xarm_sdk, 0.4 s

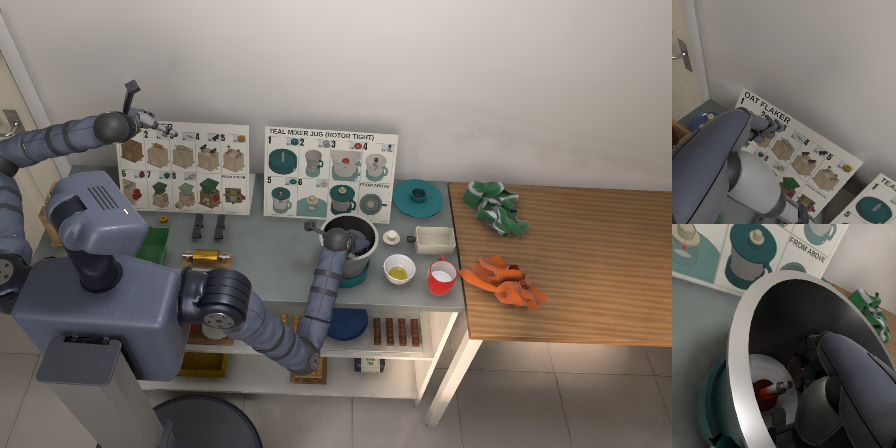R 461 -495 75, 0 0 -100, 87 -49 0, 28, tips 16 17 107, 16 77 108, 6 43 74, -10 40 65, -21 39 59. L 569 26 450, 47 -59 -66, -67 -72 17, 96, tips 15 12 123, 21 -106 124, 4 -106 125, -13 -107 122, -28 -104 102. Base. Camera -536 -444 1460, 63 0 -78, 5 -100 5
right.set_servo_cartesian([460.6, -495.3, 75.3, -179.8, -0.1, 60.4])
right.set_gripper_position(247)
right.move_thumb(15.9, 17.1, 106.8)
right.move_index(16.0, 76.7, 108.2)
right.move_middle(6.4, 43.4, 73.8)
right.move_ring(-10.0, 40.4, 65.2)
right.move_little(-21.3, 39.0, 58.8)
left.set_servo_cartesian([569.2, 25.8, 449.7, 165.5, -47.0, -31.9])
left.set_gripper_position(850)
left.move_thumb(15.0, 12.0, 123.1)
left.move_index(21.1, -105.6, 124.2)
left.move_middle(4.0, -106.2, 125.3)
left.move_ring(-12.6, -106.9, 121.5)
left.move_little(-28.2, -104.4, 102.2)
base.move(0.0, 0.0, 0.0)

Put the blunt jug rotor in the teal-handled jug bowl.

right.set_servo_cartesian([460.8, -495.4, 88.0, -179.8, -0.1, 60.4])
right.move_thumb(16.0, 17.2, 106.7)
right.move_index(15.8, 76.9, 108.2)
right.move_middle(6.4, 43.4, 73.9)
right.move_ring(-10.1, 40.5, 65.8)
right.move_little(-21.6, 39.1, 58.7)
left.set_servo_cartesian([569.2, 25.8, 449.6, 165.5, -47.1, -31.9])
